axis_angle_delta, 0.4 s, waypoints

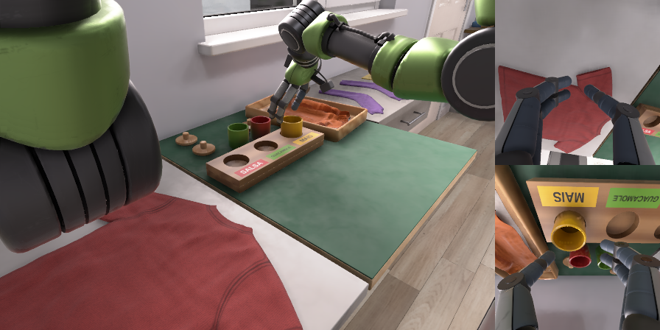R 465 -314 889, 36 5 -93, -19 98 -2, 68, tips 0 -43 145, 12 42 146, -12 42 147. L 517 180 922, 0 0 -100, 28 -96 0, 19, tips 0 19 145, 12 -17 146, -12 -17 147. Base. Camera -63 250 1173, 67 -55 -50, -65 -76 -3

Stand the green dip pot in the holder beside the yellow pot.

right position: 7.5 7.8 -1.1; rotation: -0.22 0.53 0.82 32.8; gripper: 6.8; thumb: 0.0 0.0 0.0; index: 0.0 0.0 0.0; middle: 0.0 0.0 0.0
left position: 0.1 0.0 -0.1; gripper: 1.8; thumb: 0.0 0.1 0.1; index: 0.0 0.0 0.0; middle: 0.0 -0.1 0.0
base: 0.0 0.1 0.0
